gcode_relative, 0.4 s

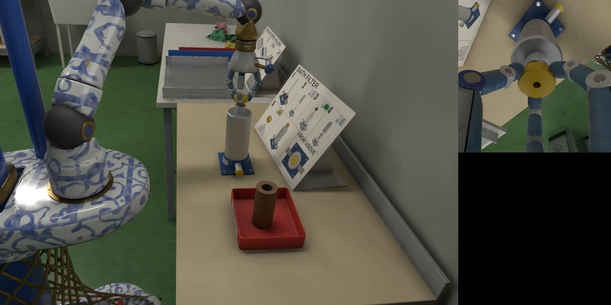R 516 203 249, 1 0 -100, -99 -16 -1, 33, tips 0 -22 146, 23 14 145, -22 13 146. Base. Camera 271 -786 691, 18 82 -54, 98 -18 6

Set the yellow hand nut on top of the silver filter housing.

G91 G1 X0.4 Y-0.3 Z0.2 A-0.4 B0.2 C7.0 S37.8
M100 (thumb) 0.0 -31.4 18.0
M100 (index) 38.5 22.1 25.4
M100 (middle) -38.7 23.0 28.0
